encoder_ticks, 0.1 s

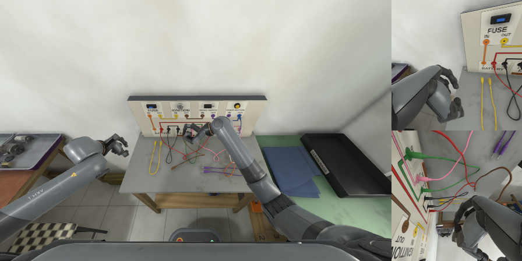R joints 21 12 -23 99 66 -71 162, 575 69 193, 42 91 4, -40 22 -89, 0, tips 16 38 107, 24 53 109, 6 44 68, -13 41 61. L joints -20 70 -10 132 28 -57 91, 470 330 167, 13 -36 -92, -81 -57 11, 10, tips 17 -28 108, 26 -65 109, 6 -44 75, -13 -40 67. Torso joints 746. Base. Head 0 49. Camera 128 0 699, 66 0 -75, 0 -100 0
2282,2184,1785,3169,2798,1238,3890,0,16,38,107,24,53,109,6,44,68,-13,41,61,1825,2842,1938,3547,2369,1405,3079,10,17,-28,108,26,-65,109,6,-44,75,-13,-40,67,746,0,0,2048,2049,2602

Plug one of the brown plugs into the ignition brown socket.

2286,2181,1773,3141,2810,1360,3926,0,18,44,105,24,48,107,6,44,68,-13,41,61,1826,2842,1937,3546,2368,1405,3079,10,17,-27,108,25,-65,109,6,-44,74,-13,-41,67,747,0,0,2048,2051,2603
